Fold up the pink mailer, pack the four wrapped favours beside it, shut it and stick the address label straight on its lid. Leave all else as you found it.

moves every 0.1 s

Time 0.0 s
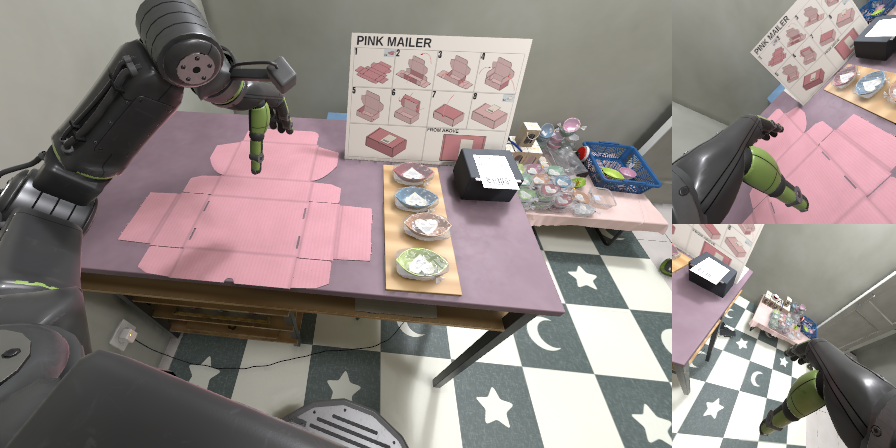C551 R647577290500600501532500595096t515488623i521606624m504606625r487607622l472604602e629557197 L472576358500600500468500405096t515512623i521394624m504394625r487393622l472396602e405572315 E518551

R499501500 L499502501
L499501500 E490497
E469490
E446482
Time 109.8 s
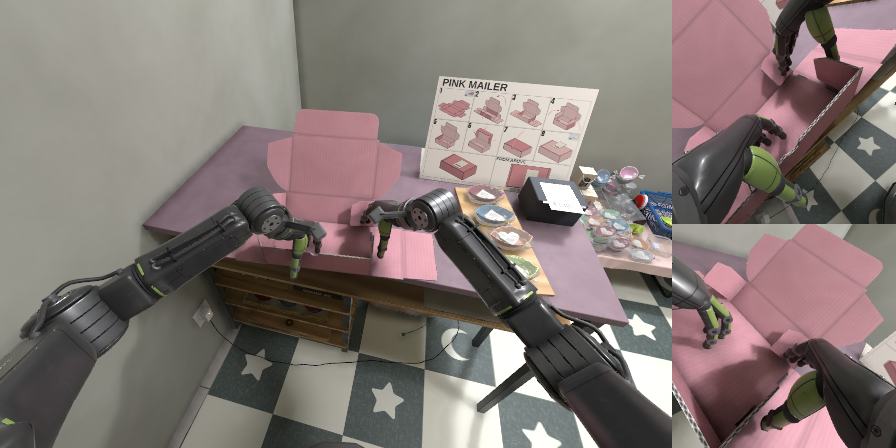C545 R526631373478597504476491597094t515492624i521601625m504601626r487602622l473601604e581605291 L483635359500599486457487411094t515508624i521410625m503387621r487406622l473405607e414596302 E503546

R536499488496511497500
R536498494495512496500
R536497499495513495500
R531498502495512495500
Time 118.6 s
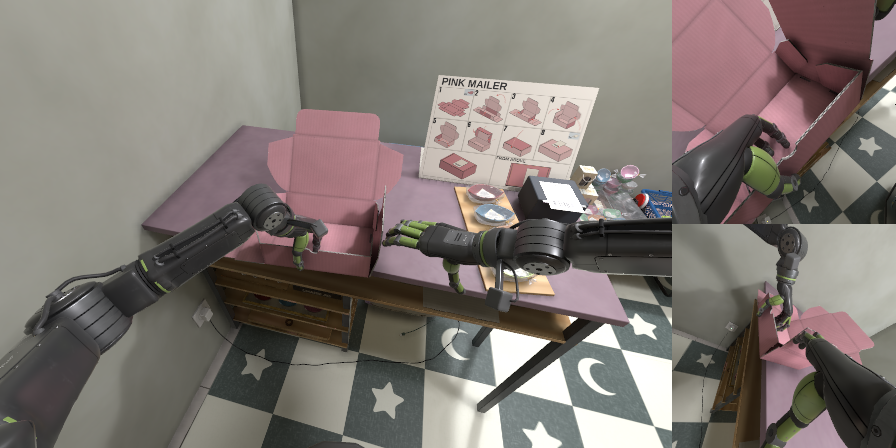C545 R543618340484596522420474554096t515464606i521630606m504630608r487631605l470625584e618538283 L483635361499599486456487411057t515485624i521430625m503397622r487429622l473427609e414595303 E503546

R490490522503494494500t501510509i500488510m500488510r500487510l502489511e494485503
R488488526504494494500t501512510i500488510r500487510l502489511e494487503
R489490526504494496500i500489509m500488509r500488509l501488510e502501498
R492496524505495501500t500507504i500488508m500488508r500488508l500488508e511516493
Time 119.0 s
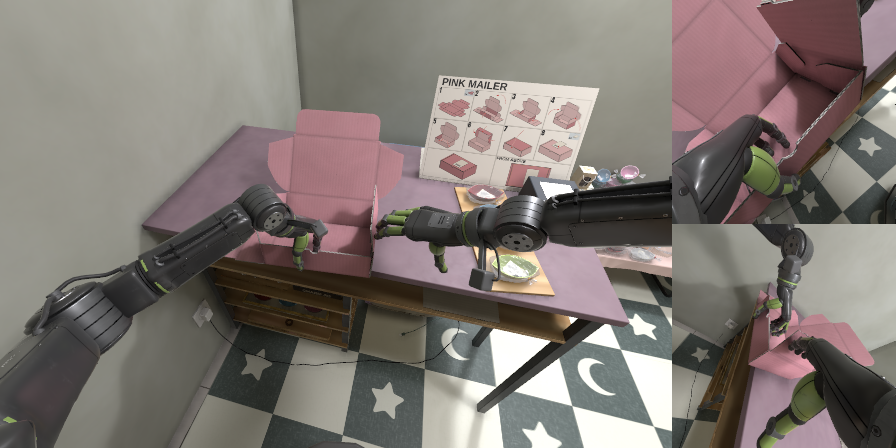C545 R538614347489596527415477547096t515474615i521618617m504619617r487619614l472612597e611533291 L483635361500599486456487411057t515485624i521430625m504397622r487429622l473427609e414595303 E503546

R495503522507495505500t500505503i500488507m500488507r500487506l500486508e517526489
R495505522508495507500t500504502i501486504m500488504r500487503e516531488
R494505522507496507500t500505503i501488502m500488502r500488501l500496502
R494507521507497507500t500507504i501488500m500488500r500487500
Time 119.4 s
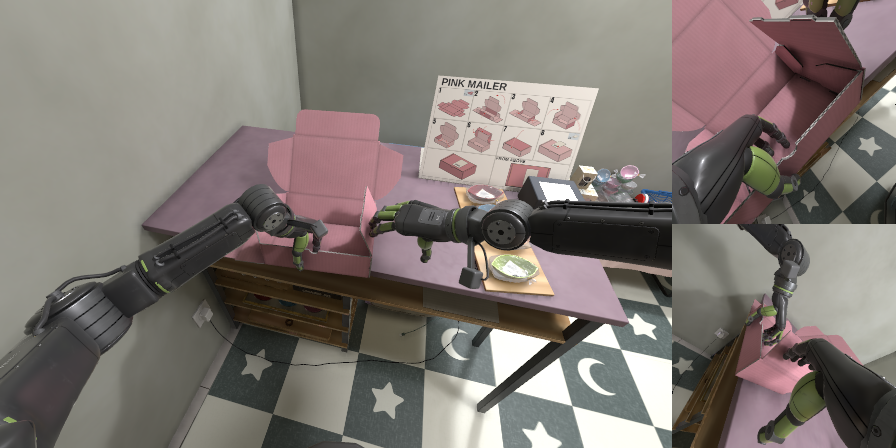C545 R532614354478591536414465537096t515481619i521596626m504602625r487601621l472597606e615551289 L483635361499599486456487411057t515485624i521430625m503397622r487429622l473427609e414595303 E503546

R492508520507496508500t500508504i500489500m500488500r500487500l500494503
R492508519507497509500t500511504i500489500m500488500r500487500l500497502
R493509518506498509500t500511502i500495500m500488500r500488500l500496502
R491508517506497509500t500509501i500498500m500489500r500495500l500489502
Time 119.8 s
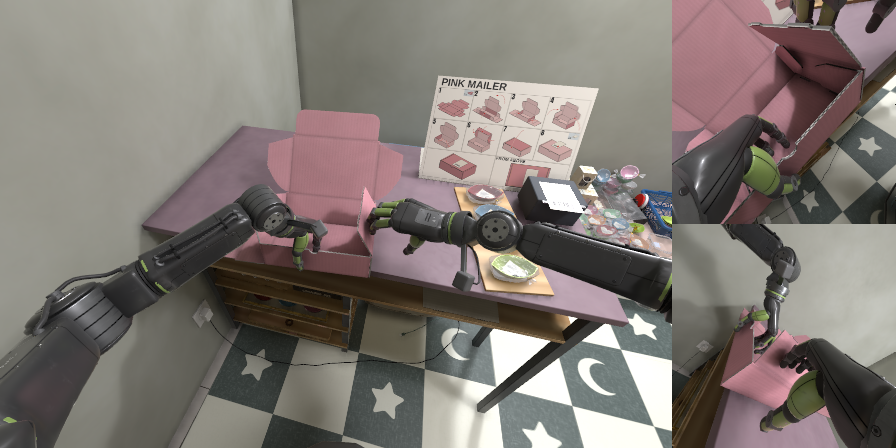C545 R528615359464583543419450529074t515493624i521577625m504587625r487584621l472593608e615574285 L483635361499599486456487411057t515485624i521430625m503396622r487429622l473427609e414595303 E503546

R490508516505497509500t500513500m500495500r500496500l500489501
R490507516505498509500t500512500m500496500l500494500
R489507517506498509500t500512500l500498500
R489506517506498509500t500503500i500504501
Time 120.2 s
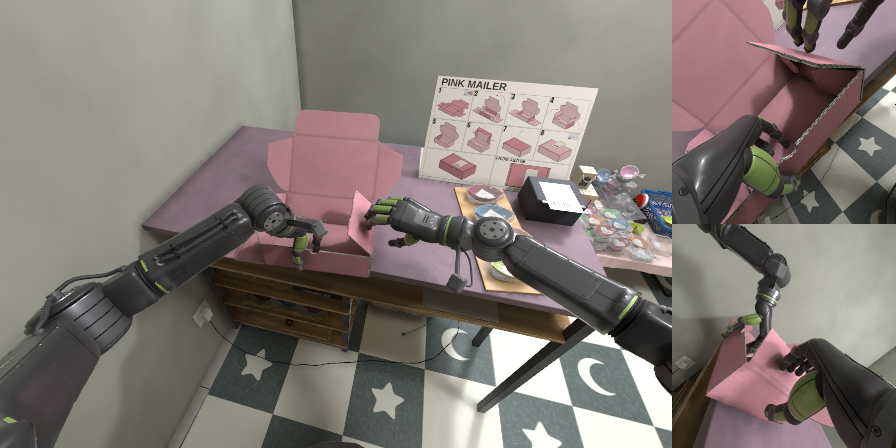C545 R525616364451573548426436521055t515508624i521574625m504580625r487580621l472583609e608591282 L483635361499599486456487411057t515485624i521430625m503397622r487429622l473427609e414595303 E503546

R490506515505499508500t500516499i500496500m500495499
R493505511503499505500t501529495i500488497m500492498
Rt502530494i500488497m500492498
Rt499492501i501509501m500504501
